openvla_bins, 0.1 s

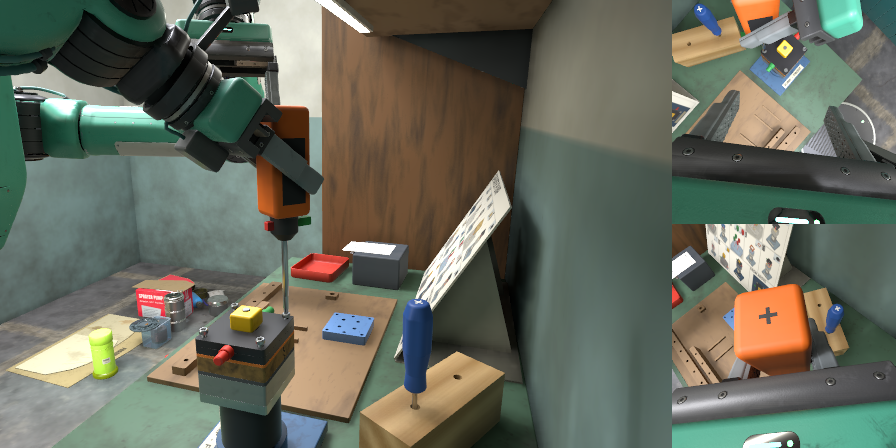R -41 -48 452, 64 48 60, 59 19 -78, 42. L -125 -120 521, 11 97 -20, -97 6 -25, 90. Base. Camera 387, 1 -97 -24

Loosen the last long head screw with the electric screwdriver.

128 128 128 128 128 128 74 128 128 128 128 128 128 209 128 128 128
